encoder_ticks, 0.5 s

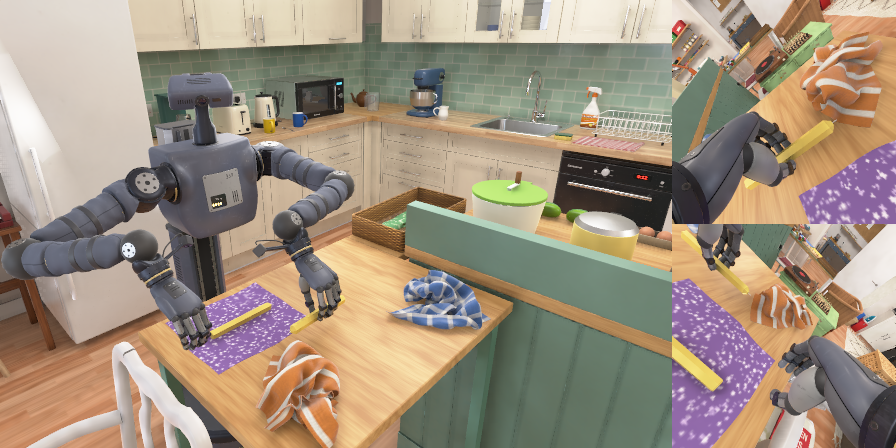R joints 36 75 -30 117 68 -67 26, 502 -346 77, 0 2 -100, 98 18 0, 35, tips 15 22 124, 21 72 125, 4 72 125, -12 73 122, -28 75 110. L joints 85 3 -89 77 46 -78 76, 620 -87 59, 5 0 -100, -100 3 -5, 17, tips 15 -31 124, 21 -63 126, 4 -63 126, -13 -61 122, -28 -59 109. Torso joints 639. Base. Camera 1286 -701 679, -64 66 -40, 72 69 -2
2458,2898,1706,3380,2818,1283,2343,35,15,22,124,21,72,125,4,72,125,-12,73,122,-28,75,110,3013,2085,1041,2925,2571,1155,2915,17,15,-31,124,21,-63,126,4,-63,126,-13,-61,122,-28,-59,109,639,0,0,2048

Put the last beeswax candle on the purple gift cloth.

2470,2904,1690,3381,2819,1289,2346,35,15,22,124,21,72,125,4,72,125,-12,73,122,-28,75,109,3015,2025,1036,2958,2585,1091,2984,3,15,-46,120,20,-54,123,4,-58,123,-12,-59,121,-28,-60,109,640,0,0,2048
